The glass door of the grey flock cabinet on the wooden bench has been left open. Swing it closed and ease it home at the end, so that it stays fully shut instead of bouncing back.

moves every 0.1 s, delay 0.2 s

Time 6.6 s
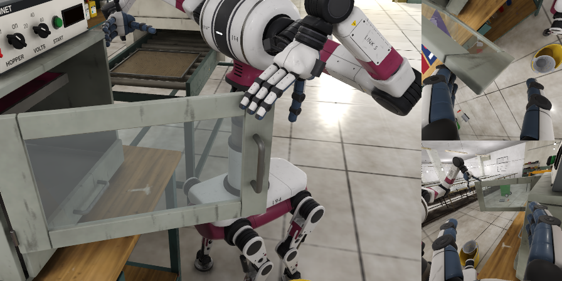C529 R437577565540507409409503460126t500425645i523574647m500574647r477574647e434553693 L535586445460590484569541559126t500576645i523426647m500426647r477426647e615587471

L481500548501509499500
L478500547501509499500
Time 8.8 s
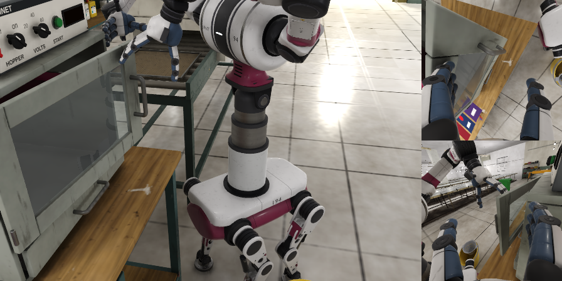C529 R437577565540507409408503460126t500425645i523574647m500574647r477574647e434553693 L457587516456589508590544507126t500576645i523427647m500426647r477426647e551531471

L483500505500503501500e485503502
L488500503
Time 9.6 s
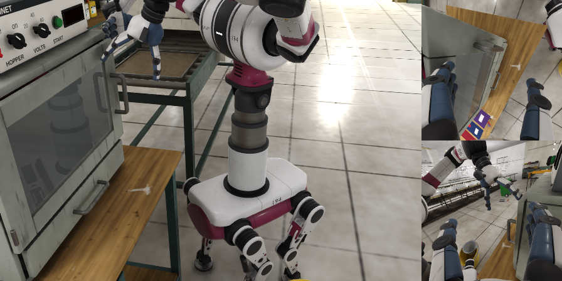C529 R437577565540507409409503460126t500425645i523574647m500574647r477574647e434553693 L446587519455589510589545502126t500576645i523427647m500426647r477426647e541531473

hold
L498500500
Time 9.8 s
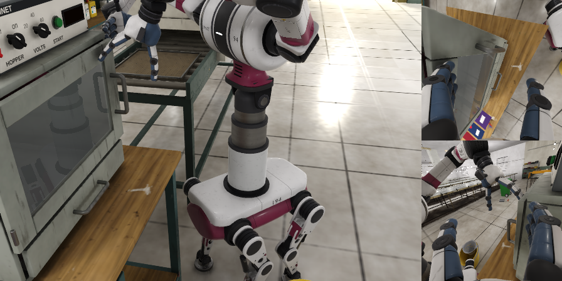C529 R437577565540507409409503460126t500425645i523574647m500574647r477574647e434553693 L445587519455589511589545501126t500576645i523427647m500426647r477426647e540531474

Li500497499
hold
L499501500500500500500i500496499
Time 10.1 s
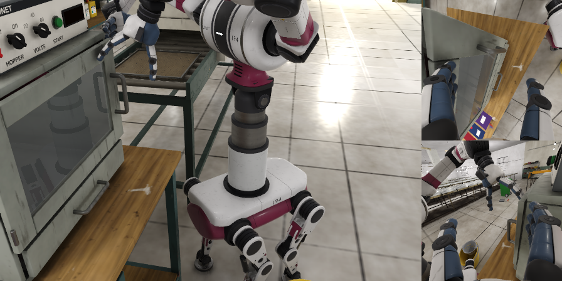C529 R437577565540507409409503460126t500425645i523574647m500574647r477574647e434553693 L444587519455588511589546500126t500576645i523429647m500426647r477426647e540531474

L505501498
L515501493i500495498
L528500487i500498499
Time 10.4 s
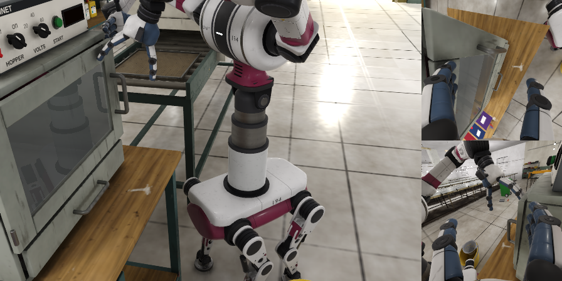C529 R437577565540507409409503460126t500425645i523574647m500574647r477574647e434553693 L445587519454588511589546500126t500576645i523426647m500426647r477426647e541532474

L541499482i500501500
L547499480
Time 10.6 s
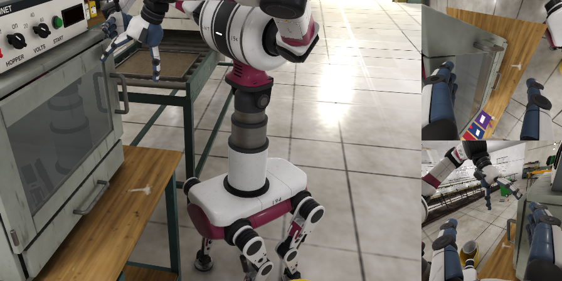C529 R437577565540507409409503460126t500425645i523574647m500574647r477574647e434553693 L450587516454588511589546500126t500576645i523425646m500426647r477426647e546532471

L547500480e549518483
L540501483
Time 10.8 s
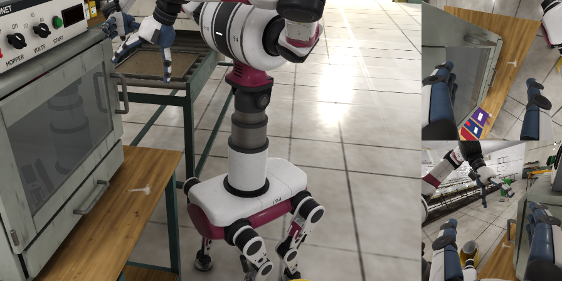C529 R437577565540507409409503460126t500425645i523574647m500574647r477574647e434553693 L460587512454588511589546500126t500576645i523426646m500426647r477426647e556534468

L531501487
L519500492
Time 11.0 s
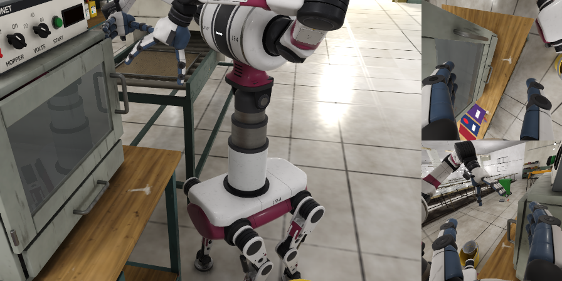C529 R437577565540507409409503460126t500425645i523574647m500574647r477574647e434553693 L469587509454588511589546500126t500576645i523426647m500426647r477426647e566539465

L508500497
hold
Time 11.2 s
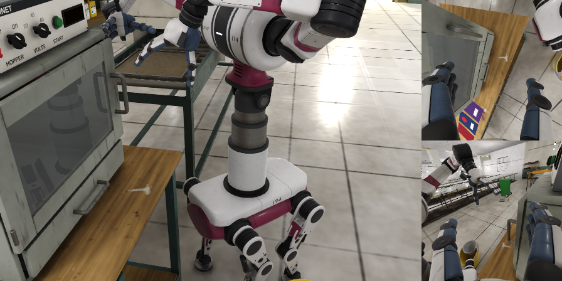C529 R437577565540507409409503460126t500425645i523574647m500574647r477574647e434553693 L474587507454588511589546501126t500576645i523426647m500426647r477426647e571541464

L500500500500500500500
hold
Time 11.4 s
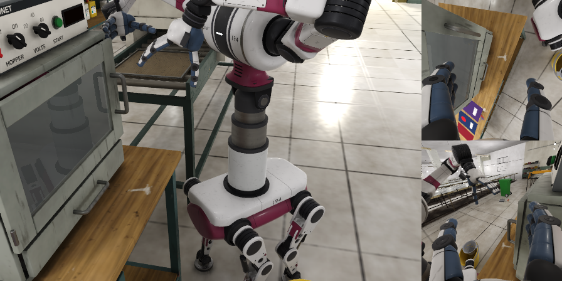C529 R437577565540507409409503460126t500425645i523574647m500574647r477574647e434553693 L474587507454588511589546501126t500576645i523426647m500426647r477426647e571541464

hold
hold
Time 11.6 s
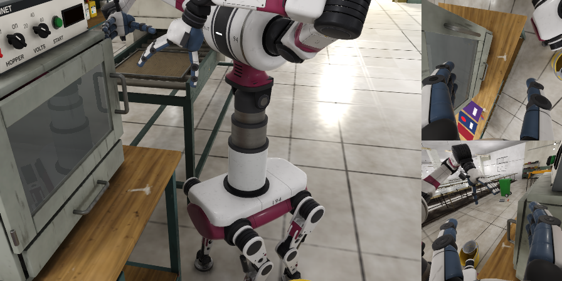C529 R437577565540507409409503460126t500425645i523574647m500574647r477574647e434553693 L474587507454588511589546501126t500576645i523426647m500426647r477426647e571541464

hold
hold
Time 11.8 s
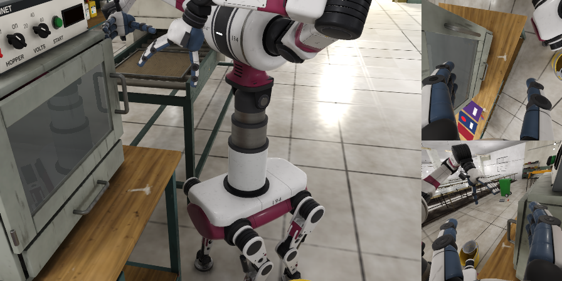C529 R437577565540507409409503460126t500425645i523574647m500574647r477574647e434553693 L474587507454588511589546501126t500576645i523426647m500426647r477426647e571541464

hold
hold
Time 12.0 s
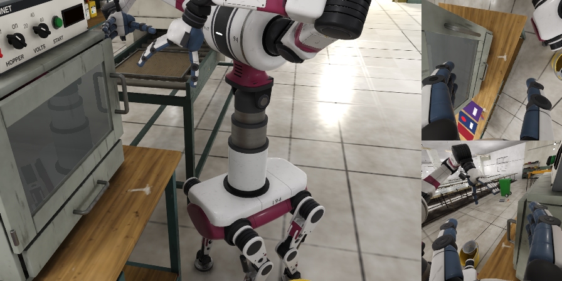C529 R437577565540507409409503460126t500425645i523574647m500574647r477574647e434553693 L474587507454588511589546501126t500576645i523426647m500426647r477426647e571541464

hold
hold
